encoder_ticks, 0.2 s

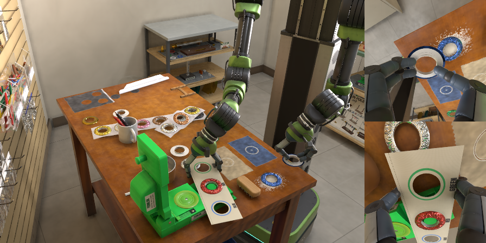R joints -28 28 71 -35 -79 -118, 634 -1 24, 0 1 -100, -83 55 0, 79, tips 0 -49 145, 12 47 145, -12 47 145. L joints 12 -10 130 33 -95 132, 411 231 79, 0 1 -100, 69 -72 -1, 31, tips 0 24 129, 12 -24 131, -12 -23 131. Torso joints 599. Base. Camera 1387 571 827, -63 -57 -53, -67 74 1
1735,2370,2859,1655,1144,702,79,0,-49,145,12,47,145,-12,47,145,2182,1930,3529,2420,969,3552,31,0,24,129,12,-24,131,-12,-23,131,599,0,0,2048

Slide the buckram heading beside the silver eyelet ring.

1735,2373,2885,1658,1121,686,64,0,-19,141,12,23,144,-12,24,144,2182,1930,3530,2420,969,3552,16,0,21,127,12,-21,129,-12,-21,129,599,0,0,2048
